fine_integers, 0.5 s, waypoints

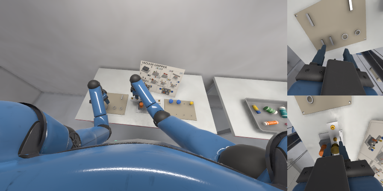R 525 109 154, 0 0 -100, 100 0 0, 25. L 458 384 142, 0 0 -100, -50 -87 0, 59. Base. Head 6 59. Camera 98 8 894, 51 5 -86, 10 -99 0
52538,10864,15408,22161,22256,-35,2543,45753,38380,14235,-30327,8095,-13,5889,0,0,0,1026,10325

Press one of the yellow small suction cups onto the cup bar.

52572,11102,15170,22162,22269,20,6,45755,38334,14257,-30325,8095,-13,5890,1,-2,-2,1023,10326
